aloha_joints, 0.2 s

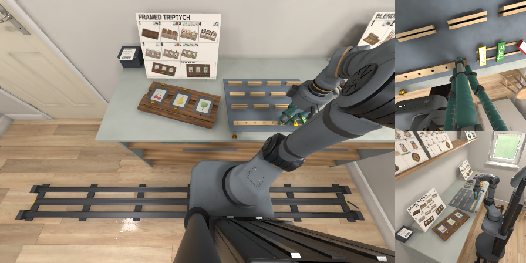R joints 50 -20 -8 128 -19 71 -82, 349 -228 36, 1 0 -100, 53 -85 0, 26. Torso joints 549. Base. Camera 4 171 564, 47 1 -89, 3 -100 0
[0.868, -0.341, -0.139, 2.226, -0.336, 1.235, -1.426, 0.20, 0.549, 0.000, 0.000, 0.000]

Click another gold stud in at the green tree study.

[0.868, -0.341, -0.138, 2.225, -0.336, 1.236, -1.426, 0.05, 0.549, 0.000, 0.000, 0.000]
